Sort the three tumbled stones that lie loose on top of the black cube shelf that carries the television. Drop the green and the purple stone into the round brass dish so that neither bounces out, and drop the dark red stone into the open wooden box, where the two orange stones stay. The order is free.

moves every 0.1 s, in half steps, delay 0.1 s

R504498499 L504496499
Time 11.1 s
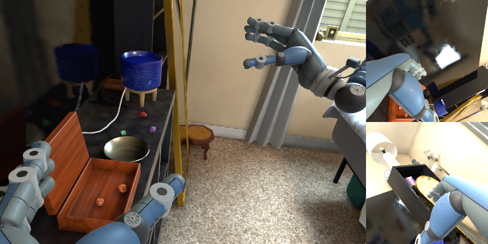C530 R558551462401500516514458590154t526483696i537667699m507668700r478668694e694513468 L480565319520495598598499480154t526517696i537333699m507332700r478331694e475475230

Ri499500500m500497500
Ri496500500m500469498r500484502
Ri493500499m501431477r500434490
R502496500i492500499m503417440r502408454
Ri494501499m503442434r504425417
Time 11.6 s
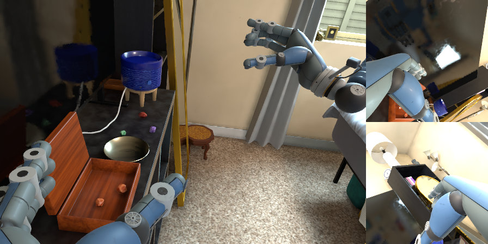C530 R558551462401500516514458590129t526483696i531666698m508609684r478617689e694513468 L481565319520495598598499480154t526517696i537333699m507332700r478331694e475475230

Rm502477456r504468430
Ri499500500
Rm501499491r500500490
Rt500501500i500499500m501500493
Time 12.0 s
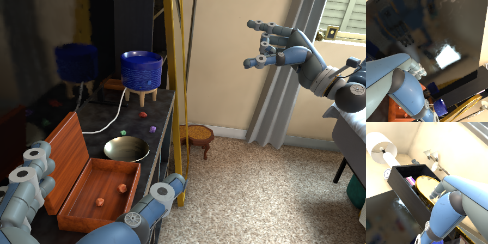C530 R558551462401500516514458590111t527482696i527668697m510570626r482564608e694513468 L481565319520495598598499480154t526517696i537333699m507332700r478331694e475475230

R498500500498502498500t500505502i500495502
R488504501495506495500t500508502i500494502
R474510502492510492500t500507501i500491502
R460518503489514486500i500495501
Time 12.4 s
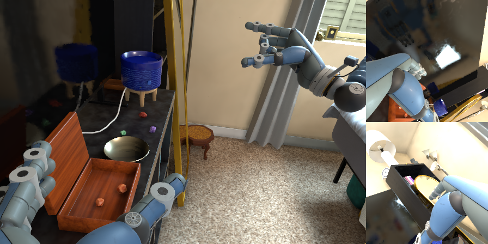C530 R556552463402503518516460590101t527489698i527662699m511570620r481564606e693513468 L481565319520495598598499480154t526517696i537333699m507332700r478331694e475475230

R454524504486516485500t500506502i500492502m500500498r500501498
R452526505486516483500t500503500i500497500m499500500r500501500
R454530504485516481500i500497499r500500501
R454530504484516481500m500500501
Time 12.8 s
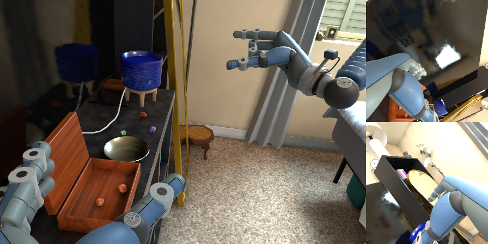C530 R547558464405514527521466592091t527495699i527653701m510570619r481565606e681513469 L480565319520495598598499480154t526517696i537333699m507332700r478331694e475475230

R454534504484516481500t499502499i499497499
R454536504484516481500t500505500i500494500 L502496500
R456538504484516481500i500494500
R456538504484516481500t500505500i500495500
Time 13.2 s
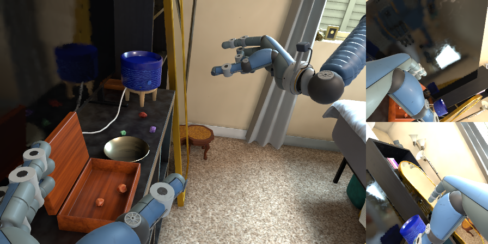C530 R538566466411529535527473592085t526498698i527648699m511570620r481565607e667513467 L480565319520495598598499480154t526517696i537333699m507332700r478331694e475475230

R454540504482514482500t500504500i500495500
R452542505482514482500t500505500i500496500
R452546505482512482500t500504500i500495500e441520484
R452548505482512482500t500505500 Le500502500
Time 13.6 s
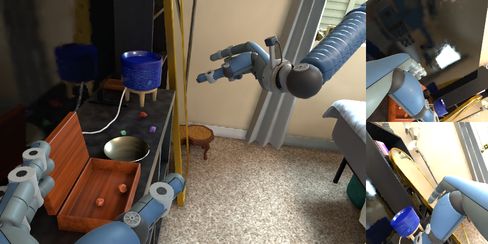C530 R529575467418543539534481592076t527504698i527642699m511570620r481565607e655515465 L480565319520495598598499480154t526517696i537333699m507332700r478331694e475475230

R450550507480512484500t500504500i500495500
R446548508480512484500t500505500
R446554506482510484500t500504500i500495500
R446556506482510485500t500505500e441532474 L504498499
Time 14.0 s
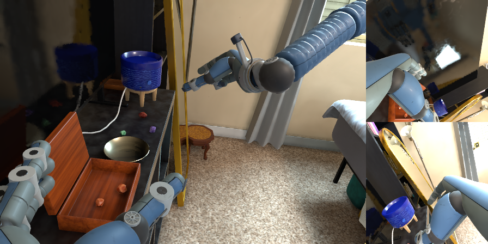C530 R519586469427557539540489591068t527509698i527637699m511570620r481565607e643518461 L480565319520495598598499480154t526517696i537333699m507332700r478331694e475475230

R448556507482508485500t500504500i500495500
R446554508483508487500t500505500
R446554508485506489500t500504500i500495500
R444554508486506491500t500505500
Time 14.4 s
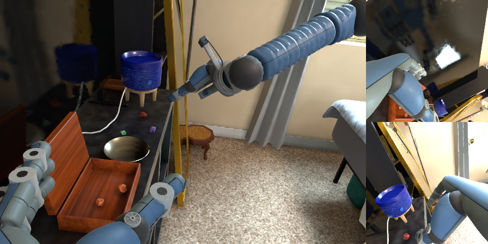C530 R509598470435567536545495589060t527515698i527631699m511570620r481565607e632523456 L480565319520495598598499480154t526517696i537333699m507332700r478331694e475475229

R447554510488506492500t500504500i500495500
R445552510490504494500t500505500i500496500
R449546509493502495500t500504500i500495499
R457538508498500498500t500505500i500496498e457538464
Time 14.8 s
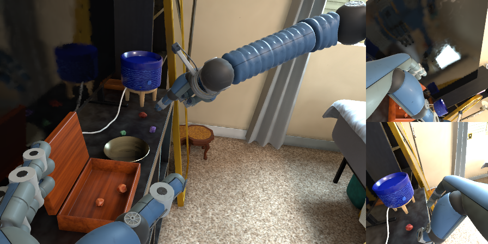C530 R498610471441574532548500588051t527520698i527626699m511570620r481565607e621528449 L480565319520495598598499480154t526517696i537333699m507332700r478331694e475475229

R466528505t500504500i500495494
R477520505t500504499
R487508505t500504496
Rt501505496i500499500
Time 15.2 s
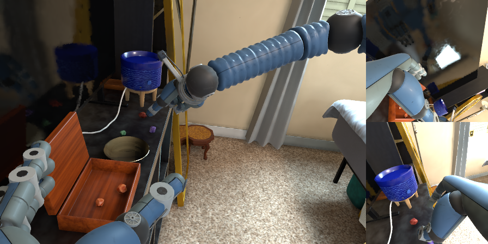C530 R491615472442575532548500588043t527526697i527619693m511570620r481565607e615534444 L480565319520495598598499480154t526517696i537333699m507332700r478331694e475475230

R502498502t500504501i501496499m500500496r500500497
Rt500498501i500501500m499500500r501500500
Rt500499500i500501500m500500501r500500501
Rt500502500i500499500m501500500r500500499
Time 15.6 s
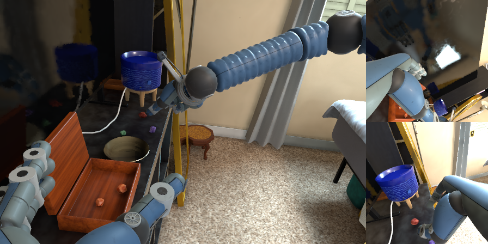C530 R491616472441574532548500588040t527528696i527619693m510570618r482565606e615534444 L480565319520495598598499480154t526517696i537333699m507332700r478331694e475475230

Rt500506500i501494499m501499495r500500495
Rr500500495
R506494499i500498500m500500495r500500495
Rm500500495r500500495
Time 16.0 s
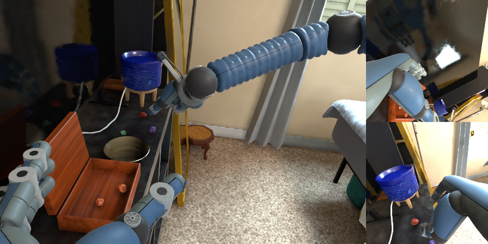C530 R491616472441574532548500588032t527533696i528614692m511569614r482565601e615534444 L480565319520495598598499480154t526517696i537333699m507332700r478331694e475475230

R504494499t500499500m500500495r500501495
Rt500499500m500500495r500501496
Rt500501500m500500495r500501496
Ri500499500m500500495r500501496
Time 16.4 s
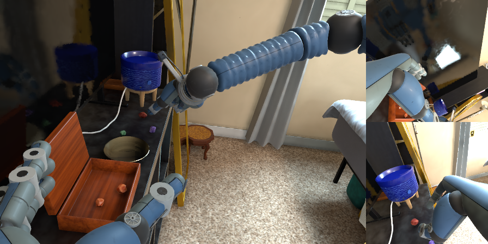C530 R491615472441574532548500588033t527533696i528614693m511570608r482566595e615534444 L480565319520495598598499480154t526517696i537333699m507332700r478331694e475475230

R502496500t500494499i501503495m499501513r500499512
R495496503500502498500t500497493i501501492
R486498509497504497500t501501489i501500491
R472500514496506493500t502507484i501497491
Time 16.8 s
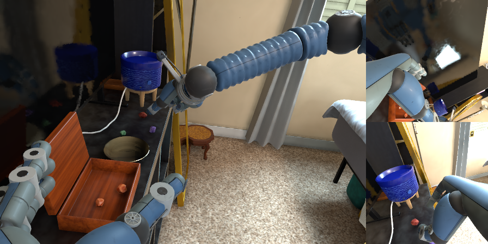C530 R490615473442575532548500587035t528532691i529615686m510570618r482565605e614534443 L481565319520495598598499480154t526517696i537333699m507332700r478331694e475475230

R464504520494508491500t501505488i501496494
R459508519493508489500t501503492i501496497
R461514519496508491500t500502497
R465520518496508493500t500502499
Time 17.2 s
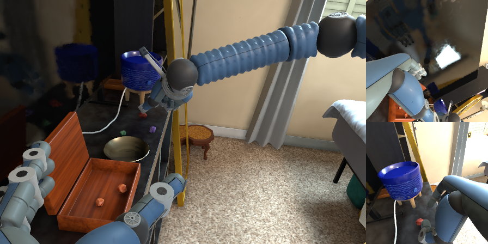C530 R483618477449580531553500585026t530538676i530610679m510570619r482565606e606535436 L480565319520495598598499480154t526517696i537333699m507332700r478331694e475475230

R470526515497506495500t499499503i500498500
R478530513499506496500t500501502i500496499m500499497r500500497
R486536509500504498500t500499500i500499500m500499500r500499500
R493536506t501503497i500499499m500500499r500500499
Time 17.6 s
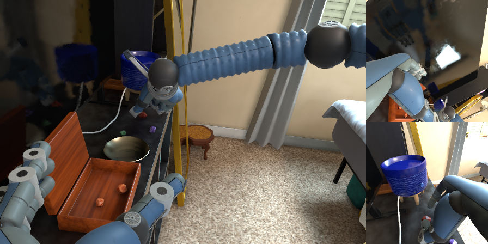C530 R477624480454583531556500583024t529539678i531607678m510570618r482565605e596539424 L480565319520495598598499480154t526517696i537333699m507332700r478331694e475475230

R498530502t501502498i500502500m500500502r500500502
R502524500
R504518501
R504514499
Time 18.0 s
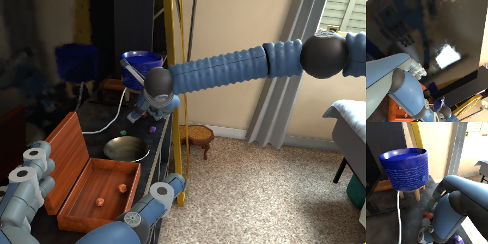C530 R476630480454583531557500582023t530541676i531609678m510570620r482565607e593544417 L480565319520495598598499480154t526517696i537333699m507332700r478331694e475475230

R503508497
R503504497
hold
Rt499499501i499501501
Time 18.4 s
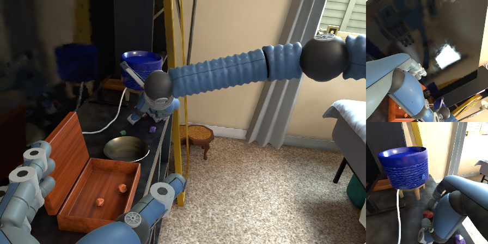C530 R476631480454583532557500582022t530541676i531609678m510570620r482565607e592545415 L481565319520495598598499480154t526517696i537333699m507332700r478331694e475475230

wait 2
R507500494t499506501i500496501
R507496494
Rt500505500i501495500
Rt500503500i501495500
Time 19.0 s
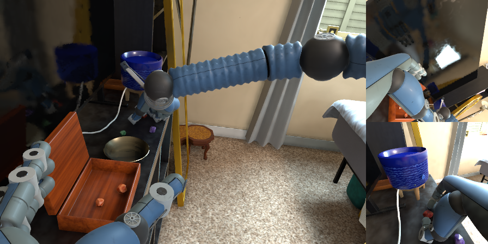C530 R476631480454583532557500582016t530546677i531606679m510570620r482565607e592545416 L480565319520495598598499480154t526517696i537333699m507332700r478331694e475475230

Ri501495500
R506496499i500495500 L504496499
Rt499502500i500495500
Rt499503500i500495500
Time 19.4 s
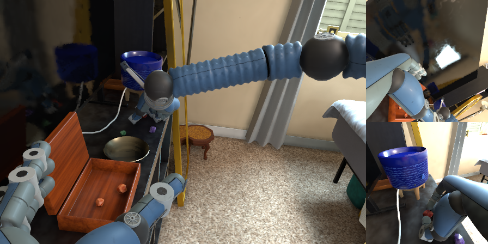C530 R476631480454583532557500582011t530548677i532600679m510570620r482565607e592545416 L480565319520495598598499480154t526517696i537333699m507332700r478331694e475475230

Rt499504500i500495500
Rt500504500i501495500
Rt500500499i500499500
Rt500501498i501498498m500500499r500500499
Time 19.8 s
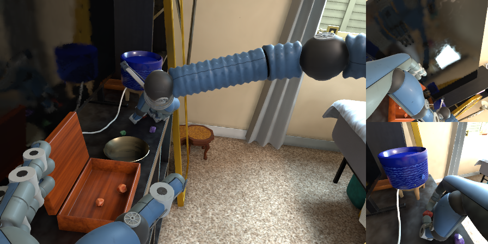C530 R476631480454583532557500582006t530551677i532596679m510570620r482565607e592545416 L480565319520495598598499480154t526517696i537333699m507332700r478331694e475475230

Rt500503498i501495497m500500495r500500495
Rt500503499i500497498
R505488497m500499495r500500495
R506478499i500498500m500500495r500500495
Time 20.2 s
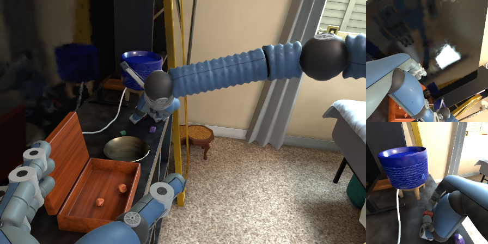C530 R476631480454583532557500582005t530551676i532594678m510570615r482565602e592545416 L480565319520495598598499479154t526517696i537333699m507332700r478331694e475475230

R506466499m500500495r500500495
R506458501t500503500i500498500m501500495r500501496
R504450499i500498500m500500496r500501497
R504446501t500503499i500497499m500501496r500502497
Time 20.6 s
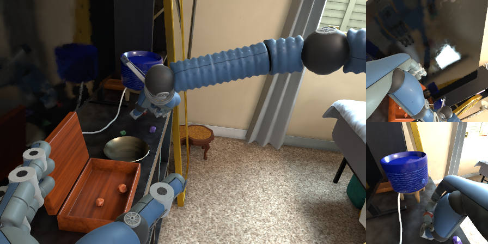C530 R476626480454583532557500582003t530552676i532593678m511569608r482565596e593542419 L480565319520495598598499480154t526517696i537333699m507332700r478331694e475475230

R504460499m500501497r500502497
Rm500502497
Rt501504499i501496498m500501497r499501498
Rt501502500i501497499m500501499
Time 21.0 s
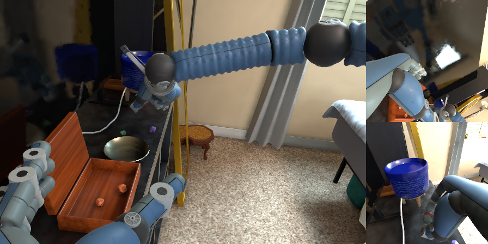C530 R476620480454583532557500582004t529553676i532593679m511571604r482568593e594537421 L480565319520495598598499480154t526517696i537333699m507332700r478331694e475475230

Rt501502499r500501500
R506496499m500500501r500500501
Rt500504499i500496499m500499501
R503494487500498502500
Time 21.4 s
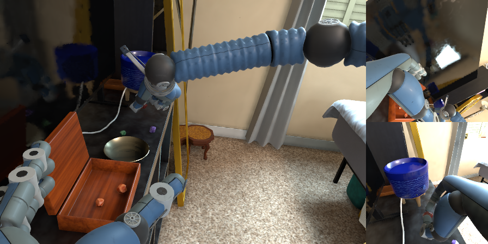C530 R476620480454583532557500582004t530552676i533593679m511572604r481568592e594538421 L480565319520495598598499480154t526517696i537333699m507332700r478331694e475475230

R499494467503492503500
R497492439506486509500e519508520
R493490411509478512500i501496498m500500501
R490488392507474515500t501505498m500501499
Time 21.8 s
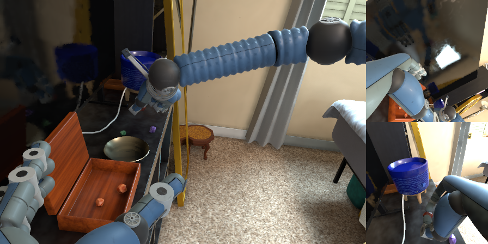C530 R475619473449580531552500586003t529552676i532593679m511571604r481568593e597537425 L480565319520495598598499479154t526517696i537333699m507332700r478331694e475475230

R487488384505472515500t501506498i501495497m500501498r500500499
R487490384503472512500i501494497r500501498
R485490385502470510500t502507498i501493497m500500498
R485490387501470506500t502508497
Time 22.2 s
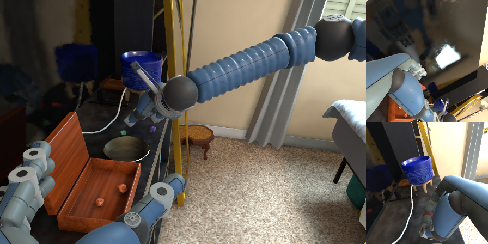C530 R472617451437574525536499593004t529552676i533593679m511572603r481569591e601536431 L480565319521495598598499479154t526517696i537333699m507332700r478331694e475475230

R485492387499472504500r500500499e494502493
R485492387498472500500i501493496e492502490
R485492385497472497500e486504483
R485492387499470494500e481494480
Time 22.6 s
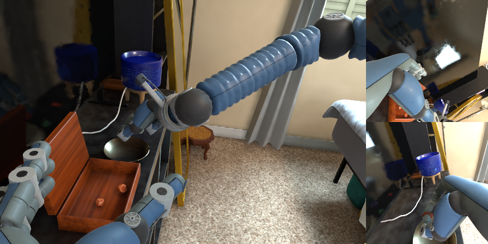C530 R468616429432572513518499598004t530553677i532593679m511572602r481569590e601535431 L480565319520495598598499479154t526517696i537333699m507332700r478331694e475475230

R485494385498470490500e478488476
R485496387497470488500t501507497i501493497e473488471
R484496389498472484500i501494497e472492465
R486498401498474484500
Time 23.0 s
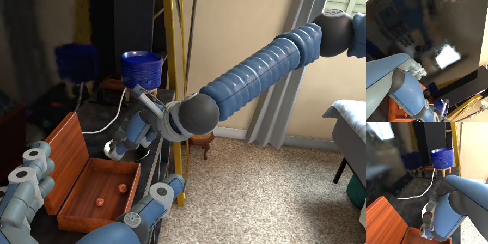C530 R465616407436577501500499600004t530552677i532593679m511572602r481569590e598533427 L480565319520495598598499480154t526517696i537333699m507332700r478331694e475475230

R487504413499478486500
R492510436500482490500t501506498i501495498
R497514460501488494500t501505498
R502512479499492496500t500502499i500498499
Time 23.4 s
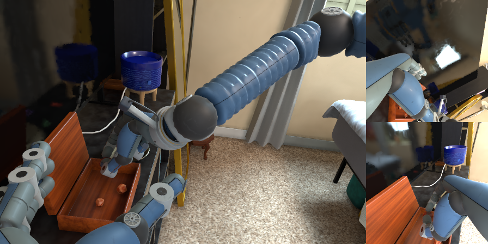C530 R463618391444582493486500599004t530553676i533593679m511572602r481569590e593531421 L480565319520495598598499480154t526517696i537333699m507332700r478331694e475475230

R502504491t499500500i500500499
Rt500498500i500502500
Rt500497500i499503500
Rt500493500i499510500m500499505r500498505
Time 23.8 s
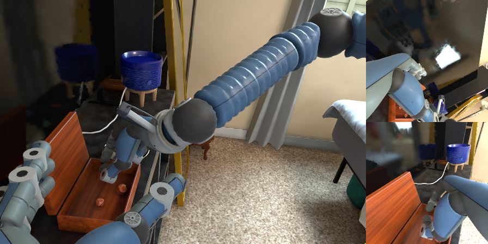C530 R463620389445583491484500599005t530551676i532594679m511572602r481569590e592532420 L480565319520495598598499480154t526517696i537333699m507332700r478331694e475475230

Rt500496500m500498511r500498508
Rm500498512r500498508
Rm500500510r500499509
Rm500501507r501498508
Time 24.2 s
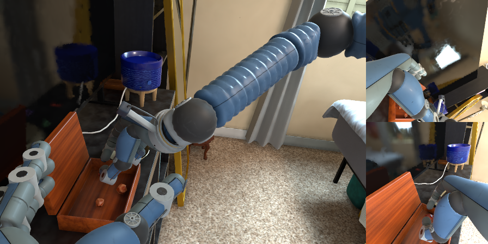C530 R463619389445583491484500599014t530547676i532603679m511569614r481566599e592532420 L480565319520495598598499480154t526517696i537333699m507332700r478331694e475475230

hold
Rr500499503
hold
Rm500500501
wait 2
R515494521501498504500t500498500i500502500
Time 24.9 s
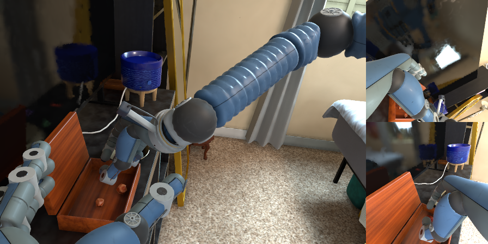C530 R463619389445583491484500599014t530547676i532603679m511570619r481564606e592532420 L480565319520495598598499480154t526517696i537333699m507332700r478331694e475475230

R526492545500494508500t500496500i499504500
R544490580497490513500t500495500i499505500
R555490602495486515500e588500599
R563492617495486515500e605504606
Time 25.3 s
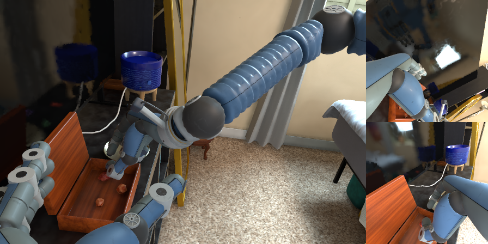C530 R466619396442580489481499598020t530543676i531607679m511570620r481564606e598530428 L480565319520495598598499479154t526517696i537333699m507332700r478331694e475475230

R565492617495484513500e610502599
R564496615496486511500e609498586
R562494615498486509500e607494575
R562496615499486504500e598486562
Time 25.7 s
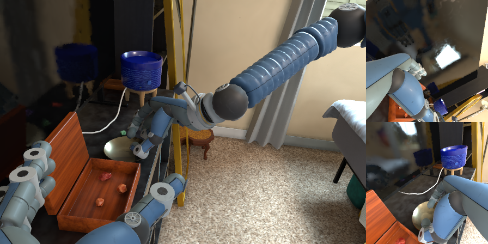C530 R477618417436575482472500596022t530542676i531609679m511570620r481564606e619530448 L481565319521495598598499479154t526517696i537333699m507332700r478331694e475475230

R562500615498486500500e589480552
R562502615499486496500e579474542
R560502614503486493500e571468533
R557500610504488491500e559464526
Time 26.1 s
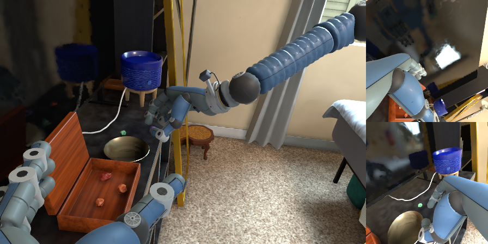C530 R488618439437574475463500593022t530542676i531609679m511570620r481564606e638526459 L480565319520495598598499479154t526517696i537333699m507332700r478331694e475475230

R555504602506490490500e543462517
R545502582504492491500e525468511
R533500558505494493500e511474504
R519498531e496484499
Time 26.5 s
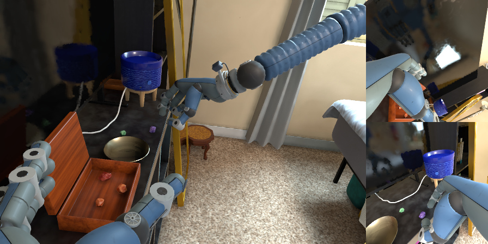C530 R498619458443577471455500589022t530542676i531609679m511570620r481564606e649520463 L480564319520495598598499480154t526517696i537333699m507332700r478331694e475475230

Re489494496
R502496502
hold
hold
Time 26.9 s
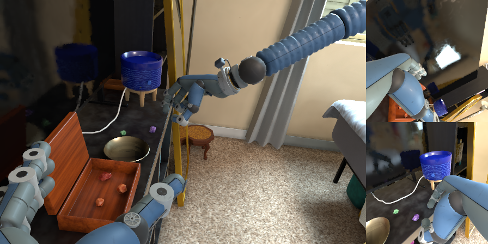C530 R500620462445579472454500589022t530542676i531609679m511570620r481564606e650517464 L480565319520495598598499480154t526517696i537333699m507332700r478331694e475475229

R481500490502500498500
R461506480503500493500
R443516472504500491500
R441528472506502490500
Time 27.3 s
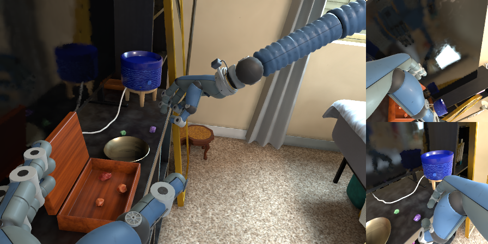C530 R497621460447580472454500589022t530542676i531609679m511570620r481564606e645516462 L481564320520495598598499480154t526517696i537333699m507332700r478331694e475475230

R456540479
R475542487t500508500i501495500
R493536497t500509500
R500524498i501495500
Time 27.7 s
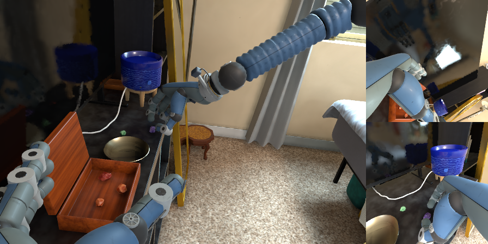C530 R488628456451583474454501589020t530543677i531608679m511570620r481564606e632518456 L480565319520495598598499480154t526517696i537333699m507332700r478331694e475475230

R502510500t500502500i501495500
Ri500495500
R504498499502500500500i500495500
Rt499502500i500495500
